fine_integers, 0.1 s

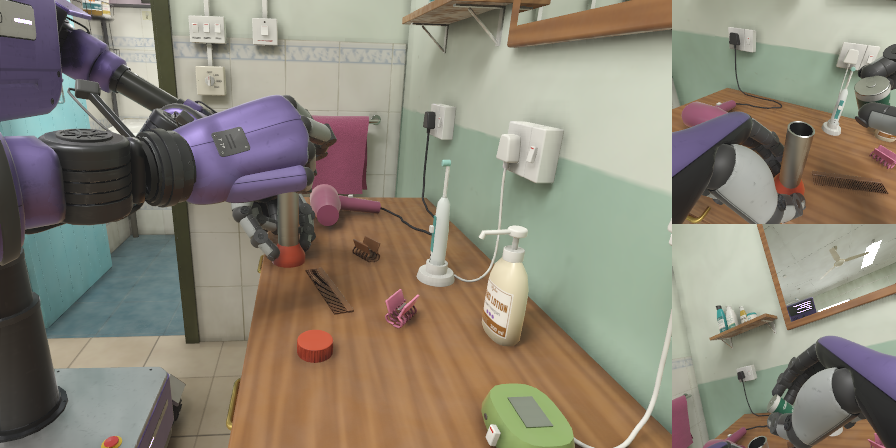R 729 -263 229, 27 88 -40, 88 -6 47, 27, tips 26 56 217, 41 108 219, 10 109 219, -18 75 98, -39 73 89. L 721 -175 32, 39 -54 -74, -82 -57 -1, 49, tips 32 -45 217, 42 -115 219, 11 -125 218, -18 -75 98, -39 -73 89. Camera 745 -990 364, 9 94 -33, 100 -8 3
72860,-26347,22942,-14453,-18416,-14357,2670,2618,5556,21737,4148,10842,21879,1048,10851,21865,-1791,7497,9801,-3902,7349,8880,72070,-17506,3242,23595,-12396,9097,4856,3167,-4512,21737,4189,-11522,21920,1136,-12453,21796,-1778,-7483,9828,-3869,-7293,8934

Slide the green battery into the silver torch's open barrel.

72676,-24742,22791,-14682,-17212,-15039,1227,2937,8554,20766,3939,9387,21405,981,9493,21319,-1820,7544,9747,-3786,7269,8890,72049,-17442,2311,23651,-12357,8964,3400,2891,-7466,20941,3944,-10038,21520,1071,-11182,21515,-1820,-7540,9795,-3768,-7238,8927
